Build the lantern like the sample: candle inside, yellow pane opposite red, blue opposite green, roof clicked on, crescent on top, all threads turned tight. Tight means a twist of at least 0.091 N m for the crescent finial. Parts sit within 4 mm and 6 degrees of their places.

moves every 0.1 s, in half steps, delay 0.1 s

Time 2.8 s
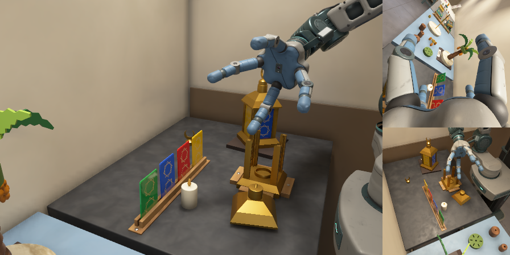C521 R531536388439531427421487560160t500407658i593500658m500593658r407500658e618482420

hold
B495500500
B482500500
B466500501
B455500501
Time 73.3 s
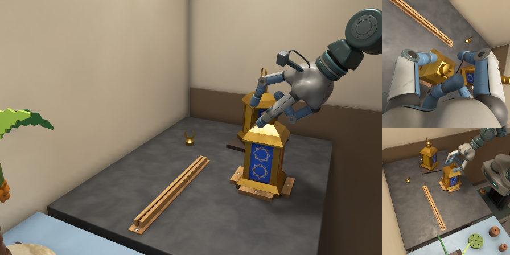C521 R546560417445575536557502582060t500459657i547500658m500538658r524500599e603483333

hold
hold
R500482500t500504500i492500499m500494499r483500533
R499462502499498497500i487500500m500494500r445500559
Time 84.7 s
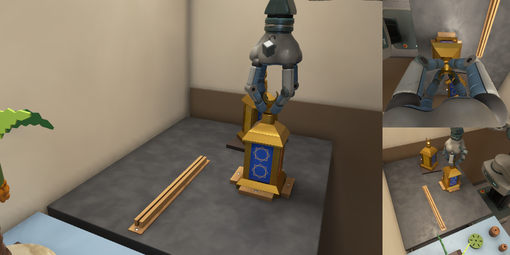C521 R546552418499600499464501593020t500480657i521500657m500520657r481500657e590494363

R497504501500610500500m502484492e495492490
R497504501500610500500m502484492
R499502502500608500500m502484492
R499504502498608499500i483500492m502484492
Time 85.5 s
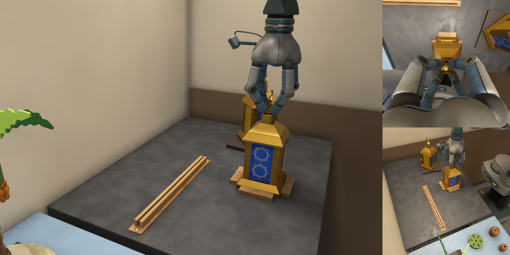C521 R546552418499600499594501535020t500480657i520500657m500520657r481500657e588489359

R499504502498564499500m502484492e499504504
R499504502500526500500m502484492
Rm502484492
Rm502484492
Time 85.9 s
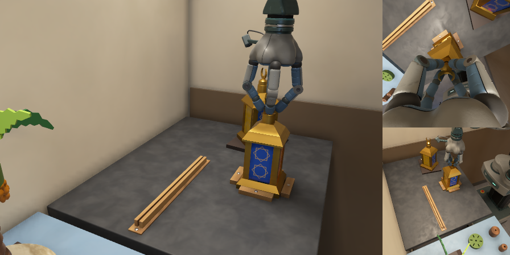C521 R546552418499600500597501478020t500480657i520500657m500520657r481500657e588489359

Rm502484492
R499500502m502484492
Rm502484492
Rm502484492
Rm503484492
R500500500m503484492
Rm503484492
Rm503484492
Rm503484492
Rt500507497i488500494m502489495r510500495
R499502502500498500500t500502499i496500499m501497499r503500499
R499502502500496500500t500499500i501500500m500501500r499500500
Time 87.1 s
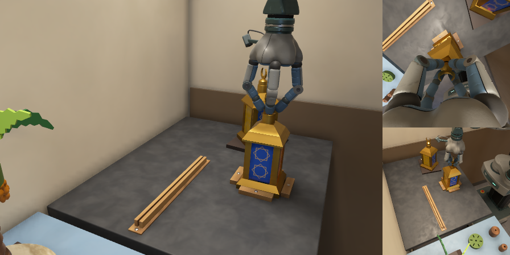C521 R546552418499600500597501477020t500480657i521500657m500520657r481500657e588489359

R501502503498490499500t500497500i503500500m500503500r497500500
R501502503498478499500t500496500i504500500m500503500r497500500
R499500502500444500500
R500498500502412501500i501500500r499500500
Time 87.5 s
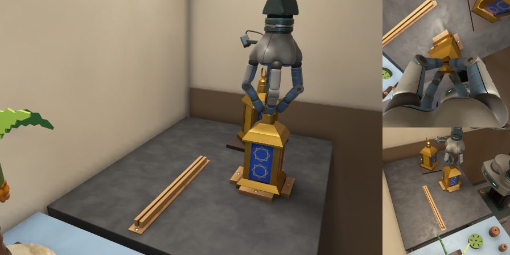C521 R546552418499600499599501483026t500478657i523500657m500523657r478500657e588489360

R501500498502398501500t500499500
R500500500502394501500r499500500e504510501
R500500500502394501500t500499500i501500500m500501500r498500500
R500500500500394500500
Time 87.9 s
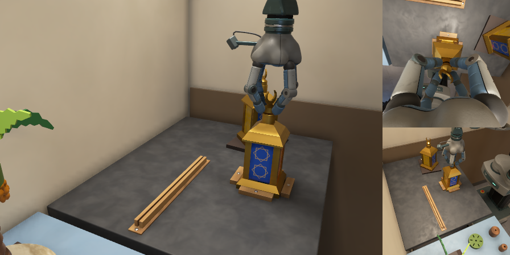C521 R546552418499600500585501553030t500475657i525500658m500524657r476500657e588490360

R500500500500394500500e506518513
R500500500502394501500
R502500501502394501500
R500502500500396500500
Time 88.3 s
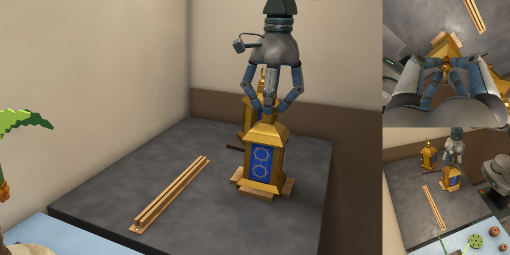C521 R546552418499600500523501597031t500475657i526500658m500525657r475500657e590494361

R499502502500396500500
R502502501500396500500
R500500500500396500500
R500500500500396500500
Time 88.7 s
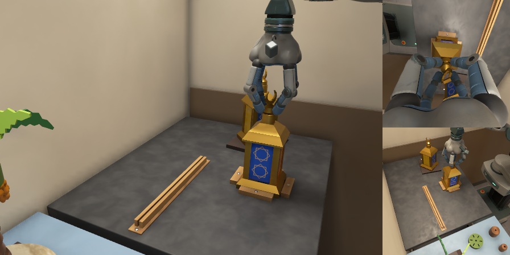C521 R546552418499600500449500586031t500475657i526500658m500525657r475500657e590495365

R500502500499394502500
R500502500499394502500
R500502500500396500500
R500500500500396500500
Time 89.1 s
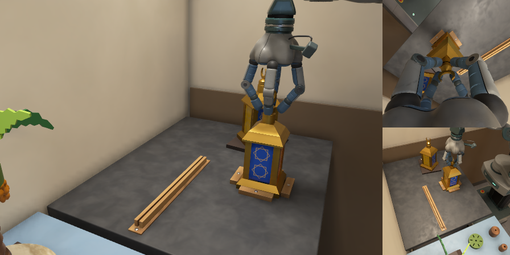C521 R546552418499600500406499534031t500475657i526500658m500525657r475500657e589496368

R500500500500396500500
R500502500500396500500e495498509
R500502500500394500500e501500498
R501500498500394500500e501498496
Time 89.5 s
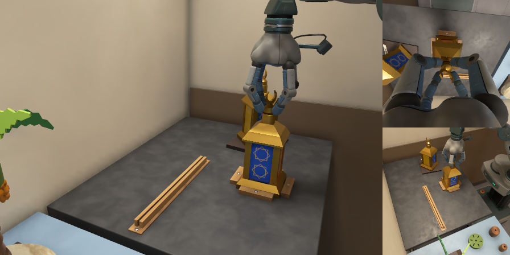C521 R545552418499600500413499451031t500475657i526500658m500525657r475500657e587496372

R500500500502394501500e503500497
R500500500502394501500e500498500
R500498500502394501500e500502500
R499500502500396500500e497500501
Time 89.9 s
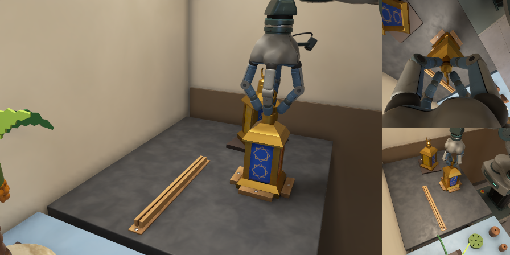C521 R546552418499600500473499404031t500475657i526500658m500525657r475500657e587496371

R500500500500396500500e497498501
R500500500502404501500e503502497
R500498500501440503500
hold
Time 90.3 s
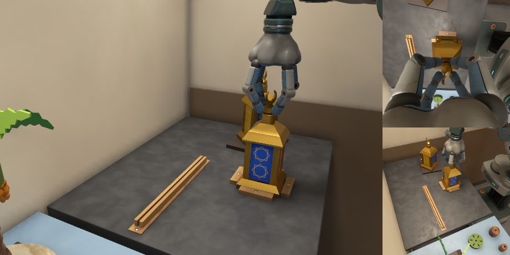C521 R545553418500600499538499407031t500475657i526500658m500525657r475500657e587496371

R500500500500498500500
R500500500
Rt500501500i498500500m500499500r501500500
Rt500505500i495500500m500495500r504500500
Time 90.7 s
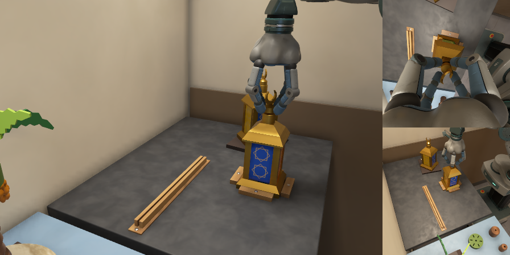C521 R546552418499600500554500416031t500475657i526500658m500525657r475500657e587496371

R501502498500504500500i495500500
R501502498500506500500t500505500i495500500m500495500r504500500
R500502500500508500500t500501500i495500500m500501500r504500500
R500502500500514500500i500500499m500501500r505500500
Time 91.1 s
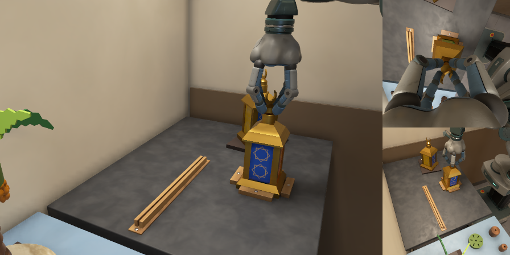C521 R546552418499600500551500414023t500479658i522500658m500521658r478500657e587496371

R500502500500522500500t500504498i495500497m500494497r504500498
R500500500498546499500t500508496i488500494m500487495r510500495
R500500500498578499500t500512494i482500491m500483492r515500491
R500498500500600500500t500510496i484500493m500486494r513500493
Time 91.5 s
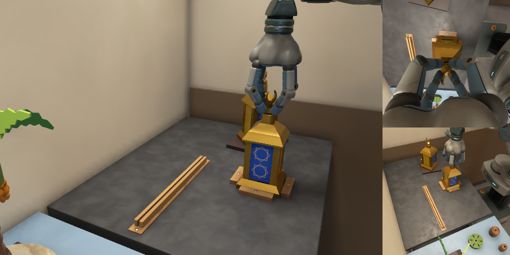C521 R546553418499600500540500408022t500480657i521500657m500520657r480500657e588496370

R500498500500606500500t500510496i483500492m500484493r514500493
R500498500500606500500
R500498500501606498500m500484492
R500498500501606498500t500510495
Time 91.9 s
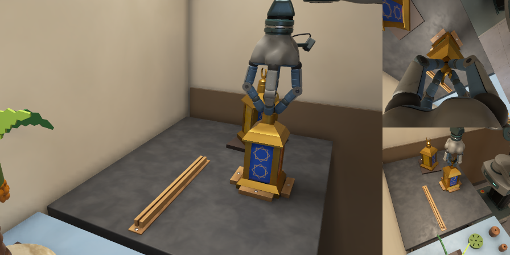C521 R546553418499600499470499405019t500481657i519500657m500519657r481500657e590496366

R500498500498606499500
R500498500500606500500
R500498500500606500500
R501498498500606500500
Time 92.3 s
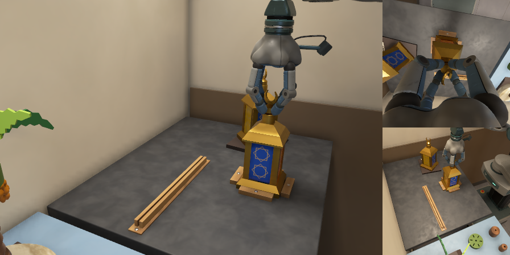C521 R546553418499600499407499463019t500481657i519500657m500519657r481500657e590495363

R498498499498606499500
R498498499498604499500
R500498500498604499500
R500498500501606498500
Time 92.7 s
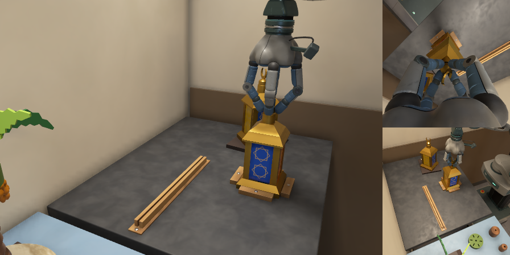C521 R546553418499600499408499539019t500481657i519500657m500519657r481500657e589491360

R500498500501606498500
R500498500498606499500
R500498500497606501500
R500498500500606500500
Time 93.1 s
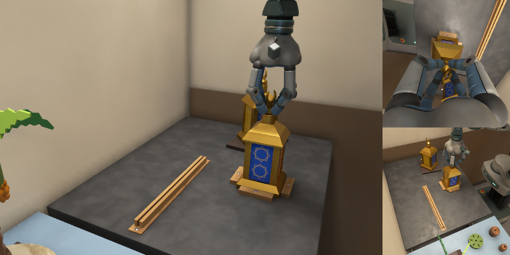C521 R546553418499600500462500592019t500481657i519500657m500519657r481500657e588489359

R500498500500606500500i484499492r515499493
R498498499498606499500
R500498500498606499500
R500498500498606499500
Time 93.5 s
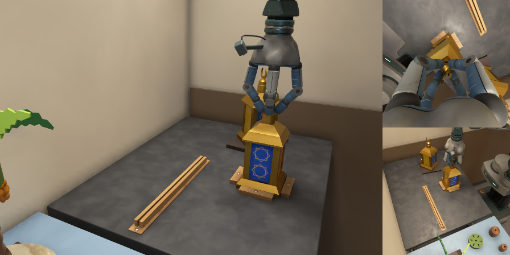C521 R546553418499600500528500596019t500481657i519500657m500519657r481500657e587488359

R500498500500606500500i484499492r515499492e503504499
R500498500500606500500
R500498500500608500500
R499498502498608499500t500510496i484499492r515499493
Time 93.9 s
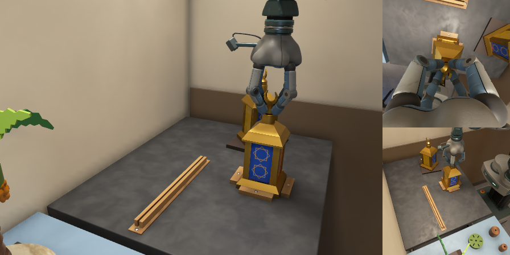C521 R546553417499600500592501540019t500481657i519500657m500519657r481500657e587488359

R500498500498606499500i484499492r515499492
R500498500500578500500i484499492r515499492
R500498500500538500500i484499492r515499492
Ri484499492r515499492
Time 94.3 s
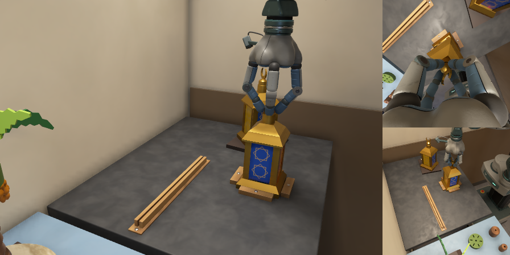C521 R546553418500600499595500470019t500481657i519500657m500519657r481500657e587487359

Rt500508496i486498493m500486493r512498493
Rt500506497i489498495m500489494r510498495
Ri489498495r510498495
Ri489498495r510498495
Ri489498495r510498495
R500496500i489498495r510498495
Ri489498495r510498495
Ri489498495r510498495
Ri489498495r510498495
Ri489498495r510498495
Rt500505498i492499496m500492496r507499496
Rt500501499i498500499m500498499r502500499
R500496500500496500500t500499500i501500500m500501500r499500500
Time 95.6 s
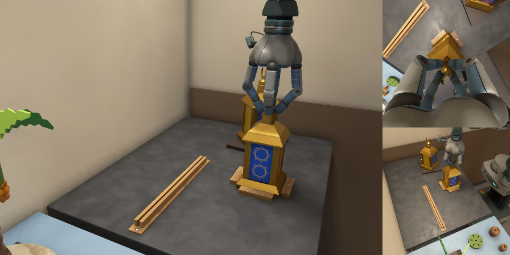C521 R546553418500600499594500466020t500480657i520500657m500519657r480500657e587487359

R500496500500490500500t500497500i503500500m500503500r497500500
R500496500499478502500t500496500i504500500m500503500r496500500
R500498500499444502500
R502500501500412500500r499500500
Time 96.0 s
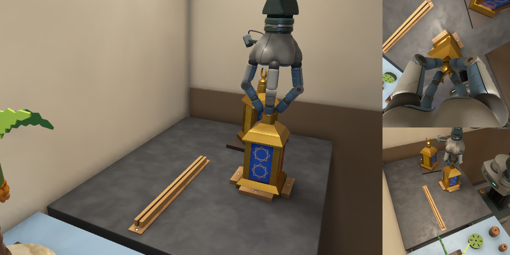C521 R546552418499600499598501479028t500476657i524500658m500523657r477500657e587486359

R500500500502396501500m500501500r499500500
R500500500502394501500i501500500m500502500
R500500500502392501500t500499500e502510501
R500500500500392500500
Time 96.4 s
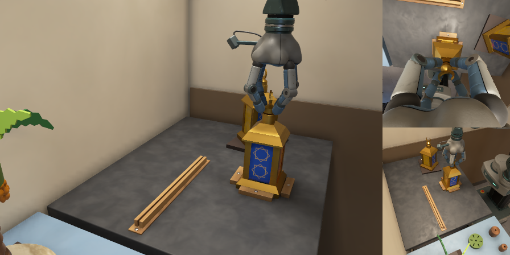C521 R546552418499600500586501551030t500475657i525500658m500525657r475500657e587487358

R500500500500392500500
R499502502502394501500r499500500
R500502500502394501500
R501500498500394500500
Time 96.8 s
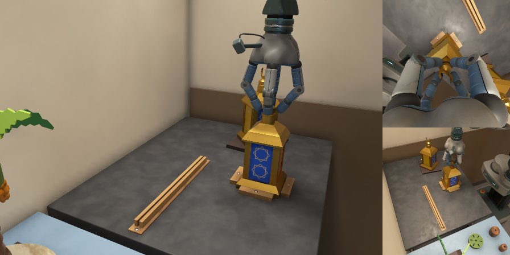C521 R546552418499600500524501597032t500474657i525500658m500525657r475500657e588488359

R500500500500392500500e502510505
R499500502502392501500
R503498499502394501500
R500500500500394500500
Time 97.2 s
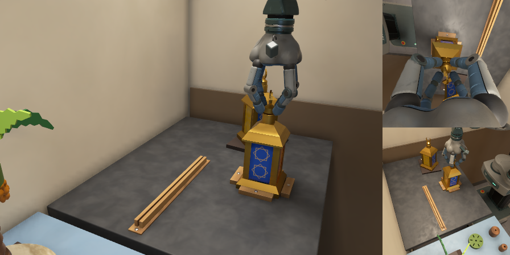C521 R546552418499600500449500586032t500474657i525500658m500525657r474500657e588490359

R499500502500394500500
R500500500502392501500e505518510
R500500500502392501500
R500500500502394501500
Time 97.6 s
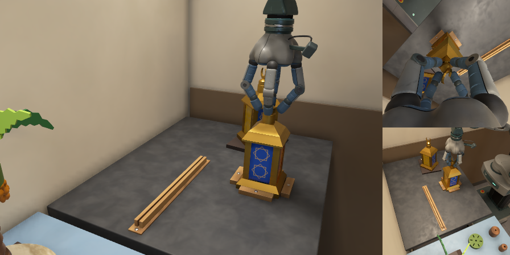C521 R546552417499600499403499524032t500474657i525500658m500525657r474500657e589492360

R500500500502394501500
R500500500500394500500
R500500500500394500500
R499502502500394500500
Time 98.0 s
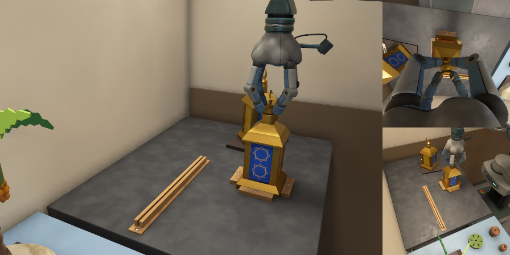C521 R546552417499600500410499457032t500474657i525500658m500525657r474500657e590495363

R502500501502394501500
R500500500501394503500
R500502500500394500500
R500502500500394500500
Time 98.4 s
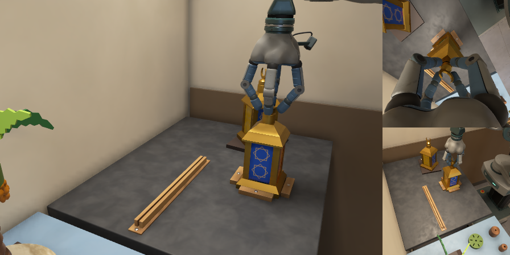C521 R546552418499600500466500406032t500474657i525500658m500525657r474500657e589496367

R500500500500394500500
R502500501500404500500e493496512
R500500500498442499500
R501500498
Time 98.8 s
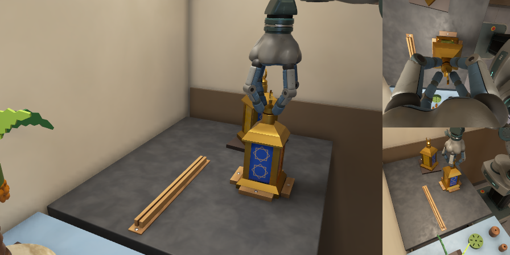C521 R546552418499600500540500409032t500474657i525500658m500525657r474500657e587496371

hold
hold
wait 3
R500502500
hold
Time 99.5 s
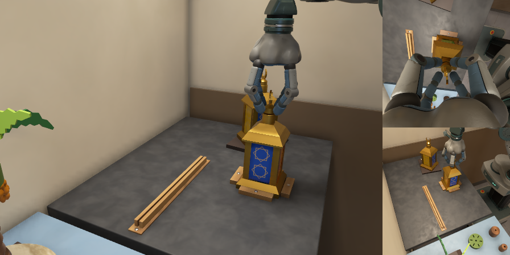C521 R546552418500600499548500412032t500474657i525500658m500525657r474500657e587496371

hold
Rt500501500i498500499m500499500
Rt500504500i494500499m500495500r504500500
R500500500500504500500t500504500i495500500
R500502500500506500500t500505500i496500500m500495500r504500500
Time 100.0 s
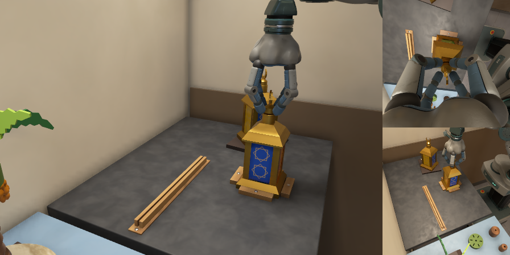C521 R546553418500600499548500412027t500477657i522500657m500523657r476500657e587496371

R500502500500510500500t500505500i501500500m500495500r504500500
R500502500500518500500t500499500m500501500r504500500
R500500500500530500500t500501499i499500499m500499499r499500500
R500500500500560500500t500505497i492500497m500492496r505500497
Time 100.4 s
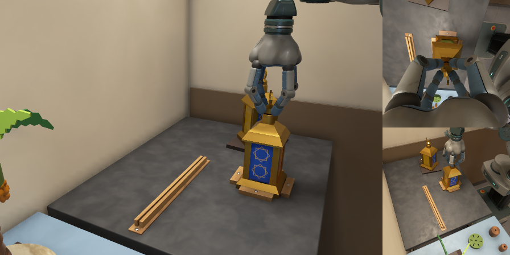C521 R546553417499600499538500408023t500479658i522500657m500521658r480500657e587496371

R500500500500588500500t500509496i487500494m500486494r511500494
R500500500500602500500t500511495i483500492m500482491r516500492
R500498500500606500500m500483492
R500498500500606500500i485500493r514500493
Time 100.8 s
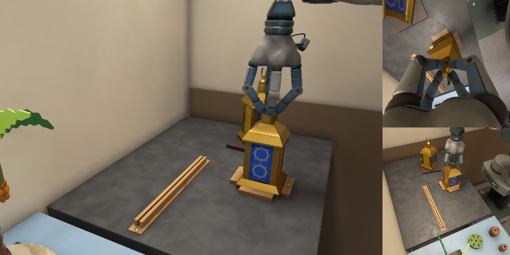C521 R546553418499600499485499401019t500481656i519500656m500519657r481500656e589496368

R500498500500606500500
R500498500500606500500
R498498499499606497500
R498498499499606497500
